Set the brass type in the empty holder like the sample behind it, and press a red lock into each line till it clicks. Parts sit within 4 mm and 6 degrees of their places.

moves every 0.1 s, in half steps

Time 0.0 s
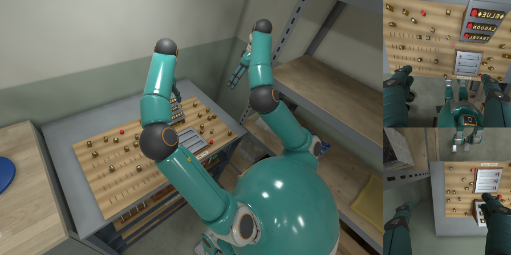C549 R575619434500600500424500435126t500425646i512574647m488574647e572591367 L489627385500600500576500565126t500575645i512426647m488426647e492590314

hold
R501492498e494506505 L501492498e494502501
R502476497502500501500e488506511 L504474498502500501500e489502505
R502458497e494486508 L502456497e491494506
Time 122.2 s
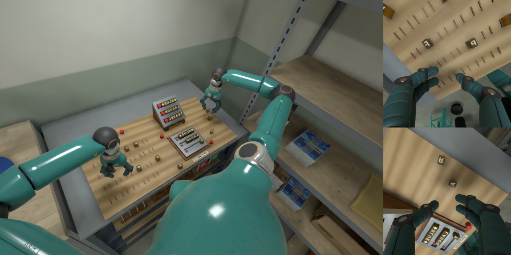C549 R547674439500600500592500461032t500475645i512524646m488524647e607606395 L449677333500600500600500502032t500525646i512476646m488476647e411605270

R517504556500594500500
R517508556500594502500
R519514554502594500500
R519522550500594500500
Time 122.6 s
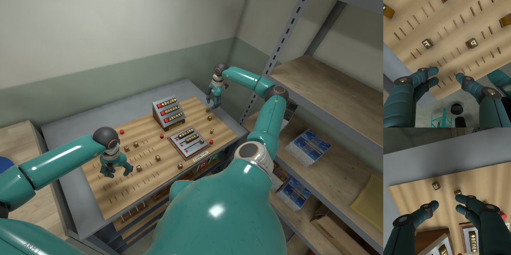C549 R551676452500600500544500410032t500475645i512524646m488524647e603610398 L449677333500600500600500502032t500525646i512476646m488476647e411605270

R513534544500594502500
R512542534502590500500
R508538520502574500500
R502528508500554500500
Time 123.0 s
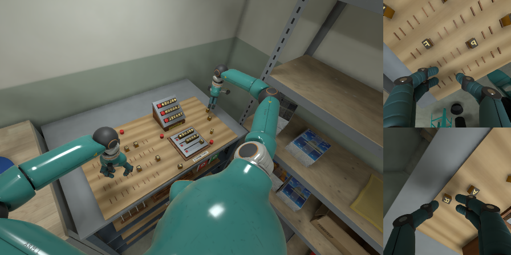C549 R553684459500600500480500402032t500475645i512524646m488524647e599615401 L448677333500600500600500502032t500525646i512476646m488476647e411605270

R500516502500528500500
hold
hold
hold
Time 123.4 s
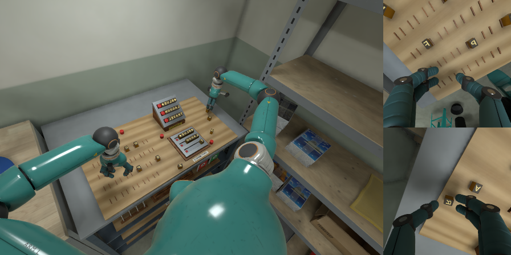C549 R553686459500600500468500405032t500475645i512524646m488524647e599616401 L448677333500600500600500502032t500525646i512476646m488476647e411605270

R496520498500496500500t500508500i500492500m500490499
R492538498500494500500t500502500i500499500m500497499
R494538500t500505498i500496499m500495498
R498526500500498500500t500505500i500495500m500495500
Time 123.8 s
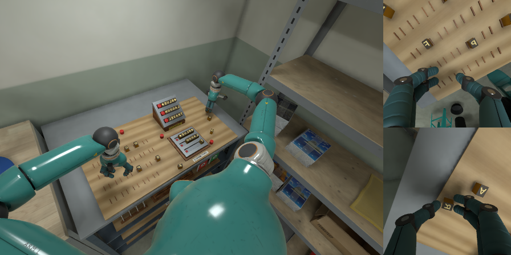C549 R552693459500600499470499405023t500480645i512520646m488519646e598619402 L448677333500600500600500502032t500525646i512476646m488476647e411605270

R498514500t500504500i500496500m500496500
Rt500503501i500496501m500497501
Rt500499500i500499500m500500501
Rt500503499i500499499m500498499
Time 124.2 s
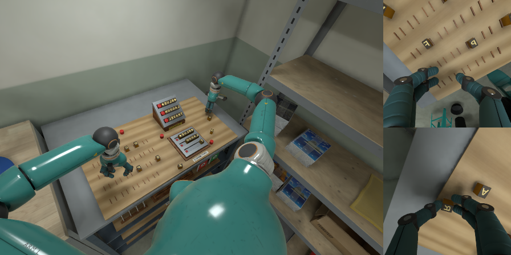C549 R552694459500600500471499404018t500482646i512516647m488518647e598620402 L448677333500600500600500502032t500525646i512476646m488476647e411605270

Rt500506497i500497498m500495498
Rt500509497i500495498m500493497
hold
R500498500m500492497
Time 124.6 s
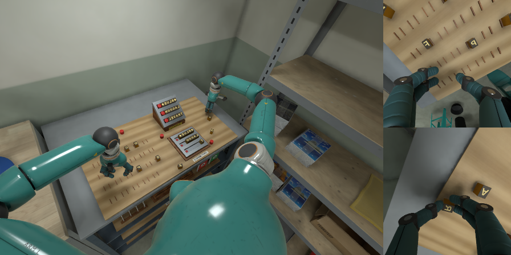C549 R552694459500600499471499404013t500485644i512512645m488518647e598620402 L448677333500600500600500502032t500525646i512476646m488476647e411605270

R500488500i500498500m500491497
R500474498m500490497
R498462492
R494456484500496500500
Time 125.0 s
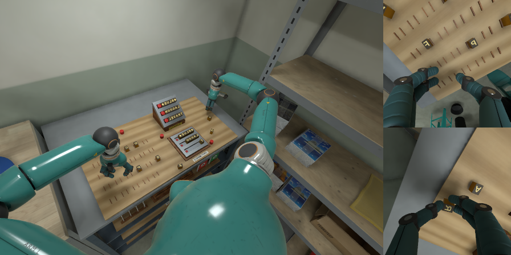C549 R552688458500600500471500404012t500485644i512510645m488518647e599617401 L448677333500600500600500502032t500525646i512476646m488476647e411605270

R492460474500476500500
R488470464498452498500
R486480458498428498500
R485486454496410498500
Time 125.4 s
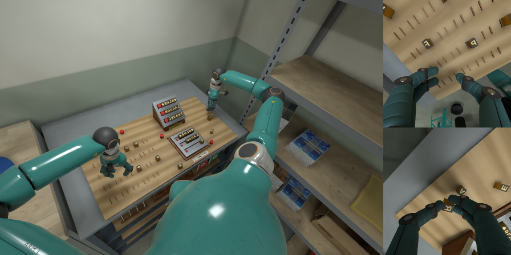C549 R549682450501600499514499401012t500485644i512510645m488518647e602613399 L448677333500600500600500502032t500525646i512476646m488476647e411605270

R485492452496404498500
R485496452494404500500
R487498452494404500500
R485500450494404500500e504486496
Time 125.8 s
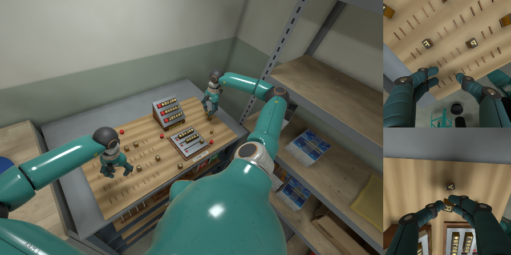C549 R546681439503600497577496436012t500485644i512510645m488518647e605611397 L449677333500600500600500502032t500525646i512476646m488476647e411605270

R485500450494404500500
R485500452494404502500
R485502452494404502500
R485500450492404502500
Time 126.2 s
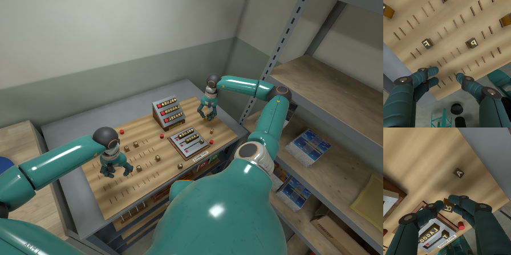C549 R543681428504600495600496505012t500485644i512510645m488518647e606609396 L448677333500600500600500502032t500525646i512476646m488476647e412605270

R485500450492404502500
R485500452492404504500
R485500452492404504500
R485500450492404504500
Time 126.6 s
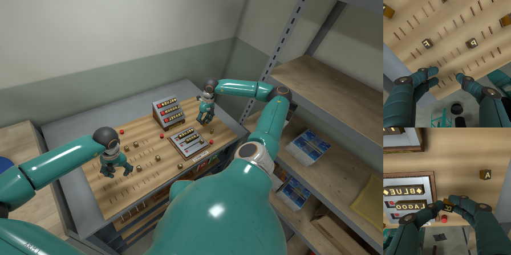C549 R540681417506600493571501571012t500485644i512510645m488518647e606609396 L449677333500600500600500502032t500525646i512476646m488476647e412605270

R485500450490404504500
R485500452490404504500
R485500452490404506500
R485500450490404506500e494498504
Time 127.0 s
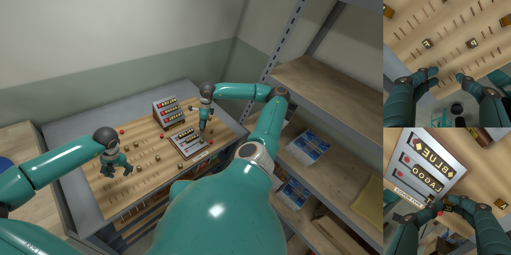C549 R537681405508599491505509599012t500485644i512510645m488518647e605610397 L448677333500600500600500502032t500525646i512476646m488476647e412605270

R485500450490406508500t500505499i500499500m500489497
R483502452488406508500
R485504452488404506500
R485504452488408508500t500507498i500499500m500489496
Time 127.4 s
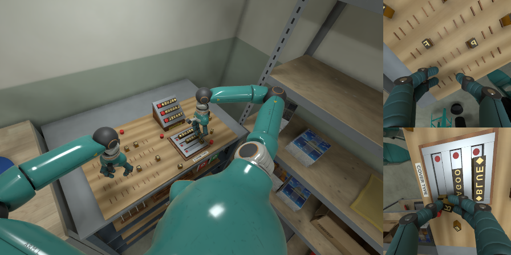C549 R533681394509599488437515576012t500484645i512510645m488517647e603611399 L448677333500600500600500502032t500525646i512476646m488476647e412605270

R486508460490426508500
R492512468494446504500
R496514482496472502500
R498514496498492502500
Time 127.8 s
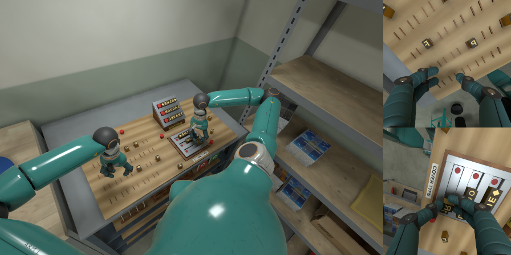C549 R532684389510599487415515550011t500485645i512509645m488517647e600614400 L448677333500600500600500502032t500525646i512476646m488476647e412605270

R500510502
hold
hold
hold
R506506502500498500500
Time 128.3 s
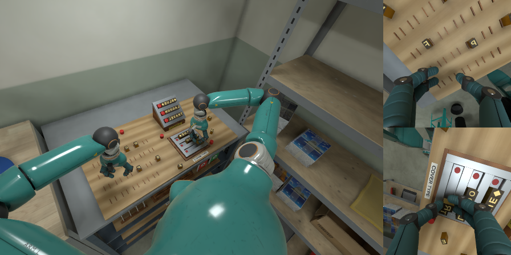C549 R532685389509599487415515550011t500485645i512509645m488517647e601615400 L448677333500600500600500502032t500525646i512476646m488476647e412605270

R512514502
R510516500
R502514500
R498512504
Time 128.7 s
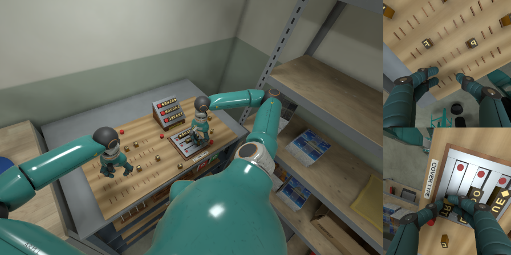C549 R533688389510599487414515550011t500485645i512509645m488517647e602615400 L449677333500600500600500502032t500525646i512476646m488476647e412605270

R498510506502498500500
R502508502506500504500
R506506502512500508500
R508506502514500510500
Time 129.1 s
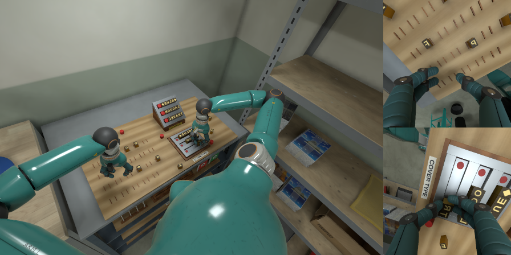C549 R534690390506600493414509550012t500484646i512509645m488516647e603615399 L449677333500600500600500502032t500525646i512476646m488476647e412605270

R508506500514500510500t500506498m500492498
R506504500512500508500t500502499m500497499
R502502500508500506500t500499500i500501500m500501500
Rt500498500i500503500m500502500
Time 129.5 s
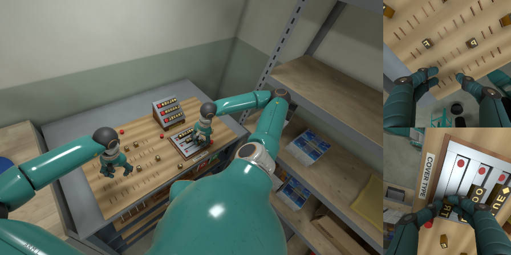C549 R535691389500600500414500550014t500483646i512509645m488518647e607611397 L448677333500600500600500502032t500525646i512476646m488476647e412605270

R500498500t500497500i500504500m500503500
R500490500t500496500i500505500m500504500
R500478500t500496500i500506501
R500466498t500494500i500510502m500505500
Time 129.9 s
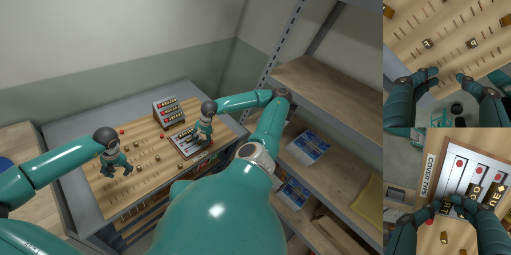C549 R535687390500600500414500550023t500479646i512515645m488521647e607610396 L448677333500600500600500502032t500525646i512476646m488476647e412605270

R498458498i500509502m500503500
R498450500i500507501
R500446500
R500450500i500502500
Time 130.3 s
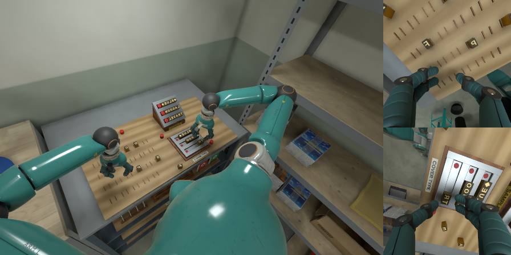C549 R535676389500600500414500550032t500475646i512523646m488524647e609605394 L448677333500600500600500502032t500525646i512476646m488476647e412605270

R500460500
R500476500i500501500
R500492500
hold
hold
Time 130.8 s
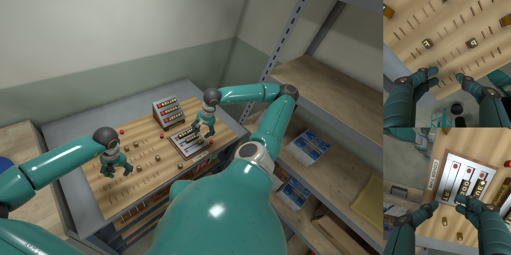C549 R535672389500600500413500550032t500475646i512524647m488524647e609603393 L448677333500600500600500502032t500525646i512476646m488476647e412605270

B500500496
B500501485
B500502469
B500503454
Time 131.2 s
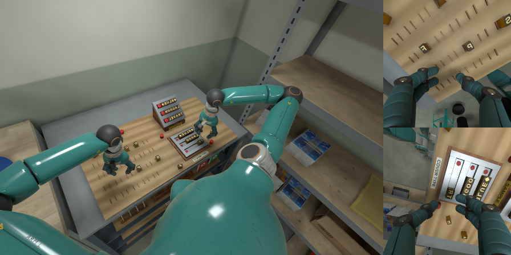C549 R540672389500600500416500554032t500475646i512524647m488524647e614604389 L451677337500600500600500497032t500525646i512476646m488476647e411605276

B500503443
B501504436
B501504432
B500504433
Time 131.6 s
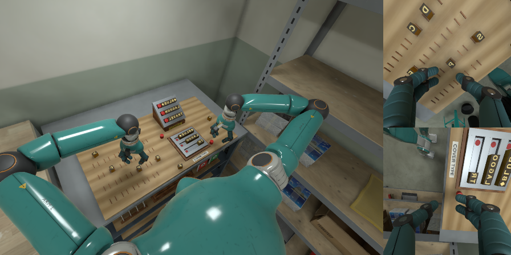C549 R560672385500600500428500569032t500475646i512524647m488524647e633603371 L463677351500600500598500478032t500525646i512476646m488476647e412605298

B500504439
B500504448
B500503460
B500501475
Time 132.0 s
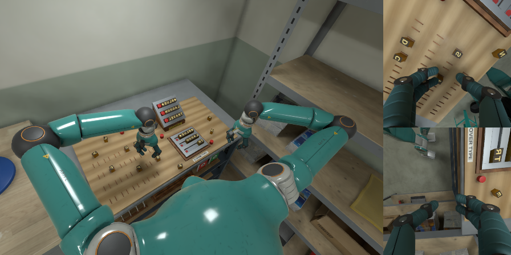C549 R576672378500600500440500580032t500475646i512524647m488524647e646603352 L475677360500600500593500463032t500525646i512476646m488476647e416605317

hold
hold
hold
hold
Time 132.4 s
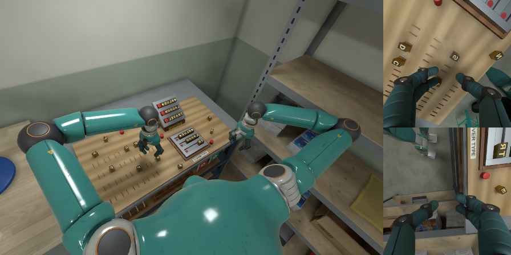C549 R578672377500600500441500581032t500475646i512524647m488524647e647603351 L476677361500600500592500461032t500525646i512476646m488476647e417605319

hold
hold
E503500
E521500
E551500
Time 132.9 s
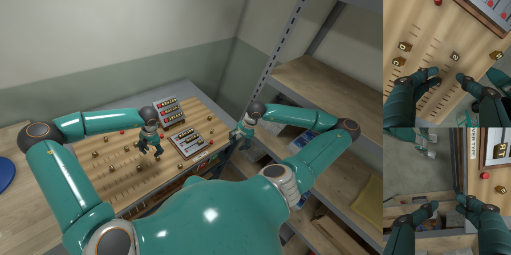C549 R578672377500600500441500581032t500475646i512524647m488524647e647604351 L476677361500600500592500461032t500525646i512476646m488476647e417605319

E583500
E603500
E605500
E588500
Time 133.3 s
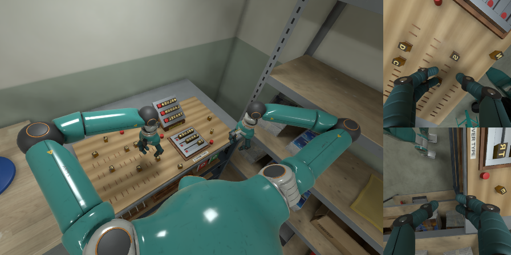C549 R578672377500600500441500581032t500475646i512524647m488524647e647604351 L476677361500600500592500461032t500525646i512476646m488476647e417605319

E555500
hold
hold
hold
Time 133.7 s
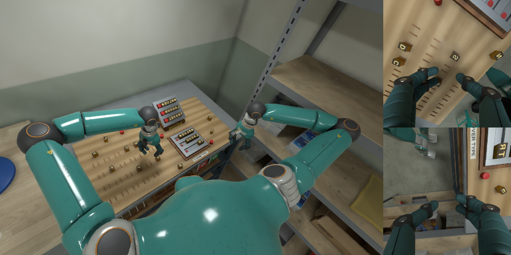C549 R578672377500600500441500581032t500475646i512524647m488524647e647604351 L476677361500600500592500461032t500525646i512476646m488476647e417605319

hold
hold
hold
L521502496500482500500
L544506493500462500500
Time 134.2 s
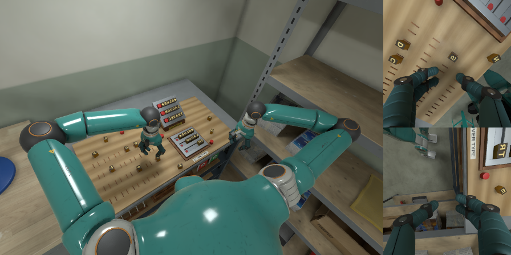C549 R578672377500600500441500581032t500475646i512524647m488524647e647604351 L479677361500600500595500470032t500525646i512476646m488476647e418605319

L566510489500448500500
L582512486500438500500
L589512485500432500500
L589514485500430498500e565496542
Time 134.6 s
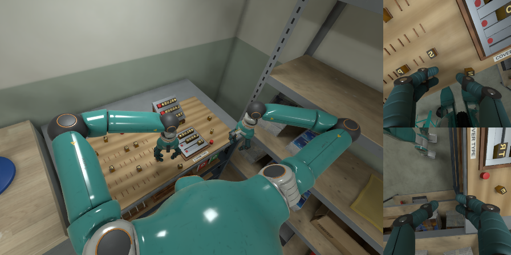C549 R578672377500600500441500581032t500475646i512524647m488524647e647604351 L497680358499600500599501517032t500525646i512476646m488476647e429606328

L587518485500430498500
L580522486498432500500
L555522491498444500500
L527518495500460498500
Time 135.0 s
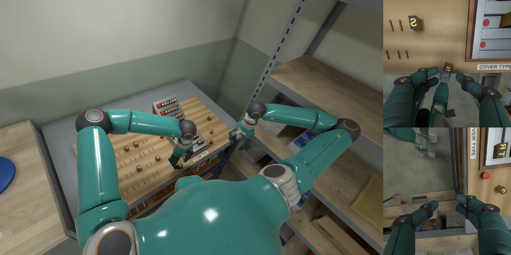C549 R578672378500600500441500581032t500475646i512524647m488524647e647604351 L512685355500600500581501559032t500525646i512476646m488476647e442606336

L509510498500478498500
L500504498
hold
hold
L500518500t500495500i500504500m500504500
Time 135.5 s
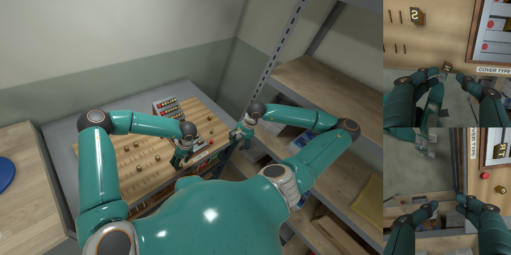C549 R578672377500600500441500581032t500475646i512524647m488524647e647603351 L512686355500600500577500564032t500525646i512476646m488476647e443607336

L500536500t500489500i500511500m500511500
L500538500t500496499i500502500m500503500
L500526500t500497500i500502500m500503500
L500514500t500498500i500502500m500502500
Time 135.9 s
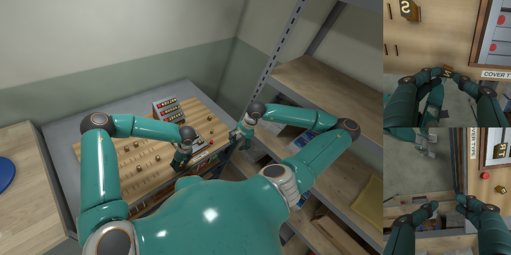C549 R578672377500600500441500581032t500475646i512524647m488524647e647604351 L512693355500600499577500564021t500519645i512481646m488482647e444612337

Lt500495499i500504499m500504499
Lt500492497i500506498m500506498
Lt500491497i500507498m500507498
Lm500505498
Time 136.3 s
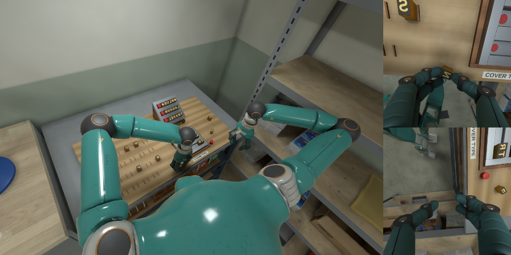C549 R578672377500600500441500581032t500475646i512524647m488524647e647603351 L512693355500600500577500564014t500515645i512482646m488487645e444612337

R499500504500504500500 Li500508498
R492500519500524500500 Li500509497m500502499
R484502538500548500500 L500498500i500510497
R477504554500572500500 L500488502m500501500
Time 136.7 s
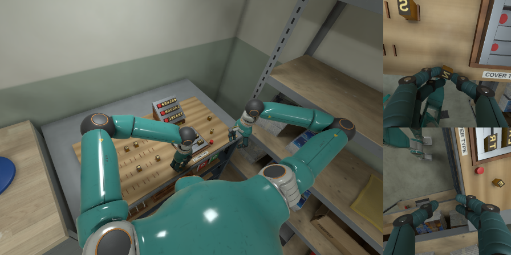C549 R576672382500600500458500591032t500475646i512524647m488524647e646607354 L512693355500600500577500564011t500514645i512482647m488490644e444612337

R474504566500586502500 L500476502
R471502570502592502500 L500462508
R471502570502594500500 L500454518500504500500
R471504570500596500500e456524544 L501456537498520500500
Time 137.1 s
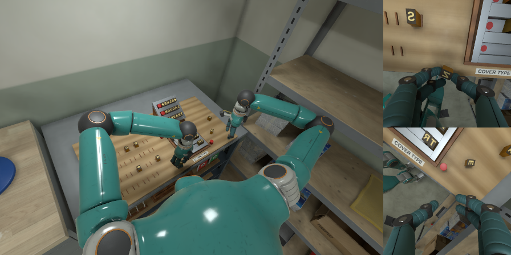C549 R570673397500600500525500597032t500475646i512524647m488524647e638615365 L513685357500600500578500563011t500514645i512482647m488491644e443608336

R471504570500596500500 L500466551496540497500
R471502570502594500500 L500478559497558493500
R472504568502594500500 L499492563496572491500
R472504568502594500500 L501496566496578491500
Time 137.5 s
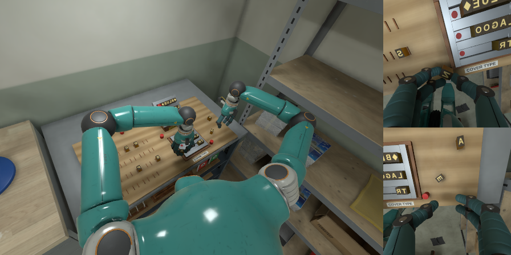C549 R563674412500600499583500556032t500475646i512524647m488524647e628620374 L513680369504600495597497526011t500514645i512482647m488491644e446610338

R471502570502594500500 L501500566498578489500
R472504568502594500500 L501502566498578487500
R472506568502594500500 L501506564498576487500
R474510568502594500500 L502508551500562490500
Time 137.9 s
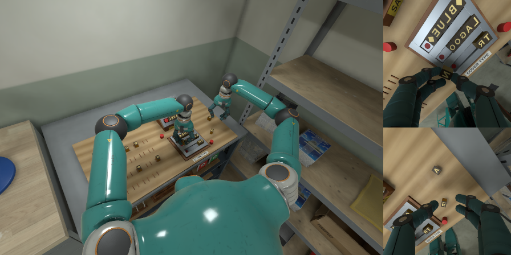C549 R557675428500600500599500487032t500475646i512524647m488524647e615624381 L513681384509599489594488469011t500514645i512482647m488491644e453616340

R475520564502594500500 L501512535502544492500
R479538555502594500500 L500514518503524496500
R481548543502592500500 L499514506
R490544527502574500500 L500510500
